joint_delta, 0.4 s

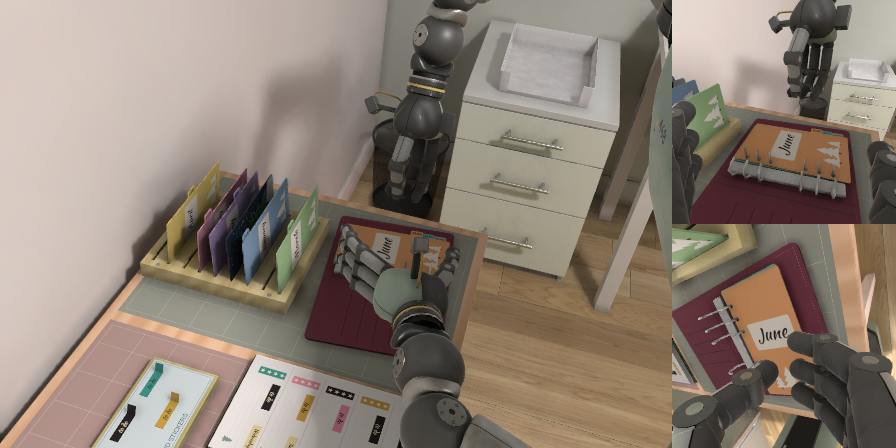R joints 98 80 -117 122 -51 10 -122, 407 -278 85, 7 47 -88, -29 -84 -47, 8, tips 0 -14 144, 23 12 147, 0 12 146, -23 12 147. L joints -9 11 -17 116 -58 -10 101, 387 -98 110, 26 -95 -15, -96 -25 -8, 126, tips 0 76 145, 23 -74 147, 0 -74 147, -23 -74 147. Torso joints 737. Base. Camera 352 633 747, 13 -76 -63, -98 -21 6

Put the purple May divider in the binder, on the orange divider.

R543411541491444472760501t500501500i500500500m500500500r500499500 L500500500501500500500500 B500500500
